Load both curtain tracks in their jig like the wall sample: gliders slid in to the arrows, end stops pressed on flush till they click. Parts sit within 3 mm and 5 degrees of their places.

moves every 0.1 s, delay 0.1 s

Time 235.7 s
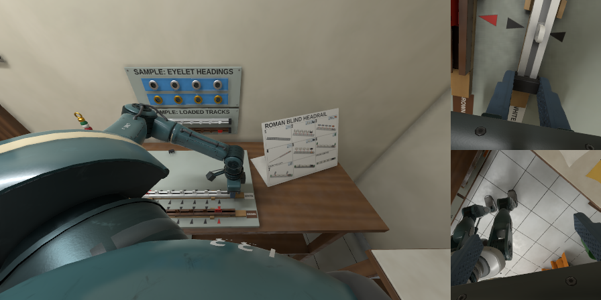C544 R601536219500600500577500437110e608515153 L505644331500600500498500600028e436560338 E540543

L500507500
L500509500499500499500
L500512500
L500514500
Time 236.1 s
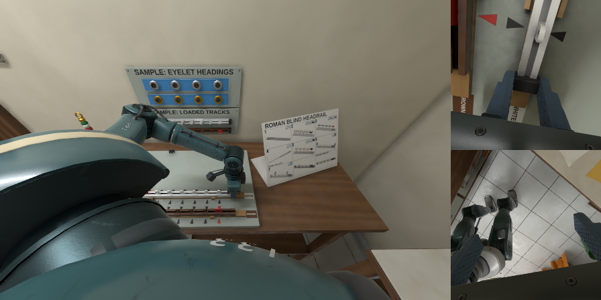C543 R601536220500600500577500437110e608515154 L505645331501600500498500600028e436560338 E540543

L499516500
L500518500
L500520500
L500501501
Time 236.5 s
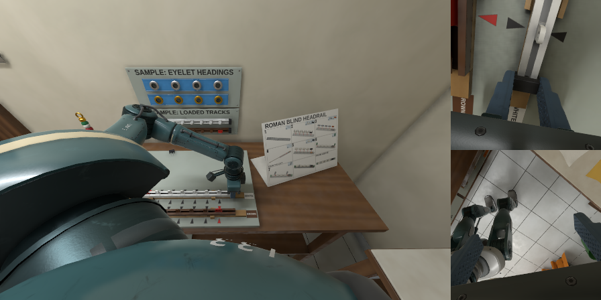C543 R601536220500600500577500437110e608515154 L505645332500600500498500600028e437560339 E540543

hold
L501502501500500500500
hold
R500500500
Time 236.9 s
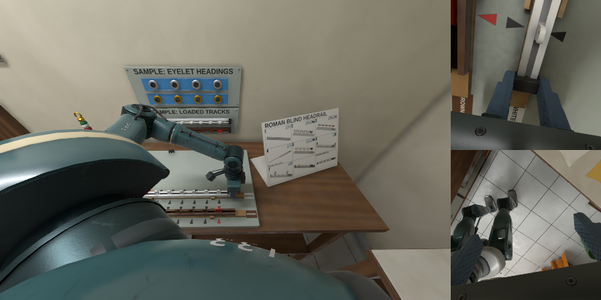C543 R601535220500600500577500437110e608515153 L505644331500600500498500600028e436560338 E540543

hold
L500500501500500500500
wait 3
L500501500500500500510
L500501500500500500508
